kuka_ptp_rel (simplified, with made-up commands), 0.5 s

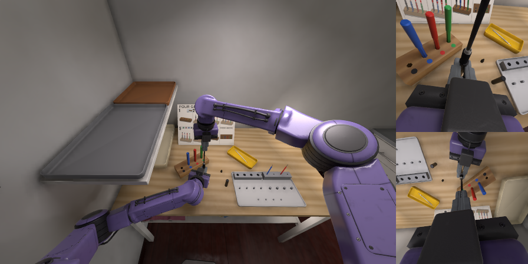R joints 114 8 68 72 -32 -98 -102, 545 5 1049, 0 0 -100, -15 99 0, 0. L joints 35 27 111 108 -32 75 -135, 545 3 871, 84 -21 -50, -24 -97 0, 11. Torso joints 767. Base. Camera 134 6 1492, 76 5 -65, 7 -100 0

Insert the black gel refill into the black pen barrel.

R: PTP_REL {A1 -6.23, A2 0.21, A3 -2.00, A4 2.00, A5 -8.26, A6 7.62, A7 -1.18}
R: GRIP(0.0)
L: PTP_REL {A1 0.02, A2 0.07, A3 0.01, A4 0.17, A5 -0.01, A6 0.11, A7 -0.05}
L: GRIP(0.3)
